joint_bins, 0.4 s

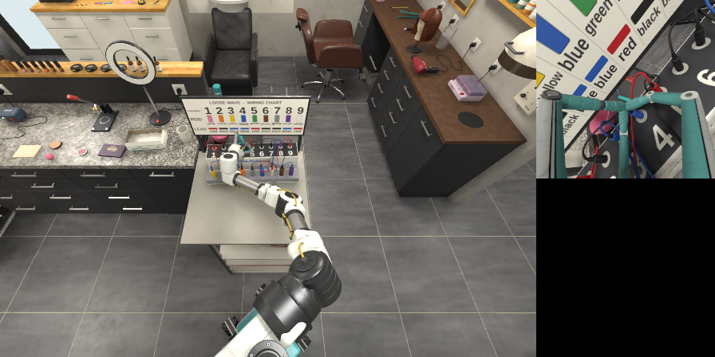R joints 44 31 -50 57 -13 -64 -104, 797 -541 1029, 56 -69 -45, -46 19 -86, 0, tips 0 -5 165, 6 2 165, -5 -1 165. Torso joints 532. Base. Head -42 57. Camera 27 -55 2043, 40 -35 -85, -66 -75 0

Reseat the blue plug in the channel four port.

128 128 128 129 128 128 127 0 128 126 130 130 129 130 126 130 130 128 128 128 128 128 128
